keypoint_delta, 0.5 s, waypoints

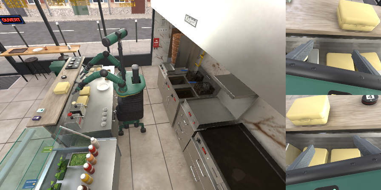R -947 1068 1515, -71 64 -31, -39 1 92, 110. L -898 1066 1183, -76 64 9, 10 -2 100, 110. Base. Camera 1435, 0 69 72, 100 0 0

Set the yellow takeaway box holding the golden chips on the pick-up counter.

done
